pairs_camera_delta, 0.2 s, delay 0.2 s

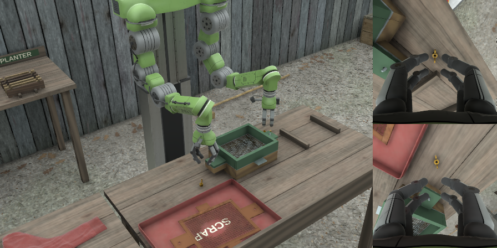R 79 149 1737, 5 85 53, -94 -14 32, 26, tips 19 -21 146, 18 21 147, -18 21 146, -18 -21 146. L 405 -11 2042, 5 85 52, 19 -52 83, 25, tips 18 20 147, 18 -20 147, -18 -21 147, -18 21 147. Base. Camera 1150, -5 -85 -52

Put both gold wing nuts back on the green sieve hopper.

R: position x=-19 y=+50 z=-10 rotation rx=-0.7 ry=-5.3 rz=-3.3 thumb thumb_x=+0 thumb_y=+0 thumb_z=+0 index index_x=+0 index_y=+0 index_z=+0 middle middle_x=+0 middle_y=+0 middle_z=+1 ring ring_x=+0 ring_y=+0 ring_z=+0 | L: position x=+0 y=+0 z=+0 rotation rx=+0.0 ry=+0.0 rz=+0.0 grip=+1 thumb thumb_x=+0 thumb_y=+0 thumb_z=+0 index index_x=+0 index_y=-1 index_z=+0 middle middle_x=+0 middle_y=+0 middle_z=+0 ring ring_x=+0 ring_y=+0 ring_z=+0 | base forward=+0 left=+0 turn_left=+0.0
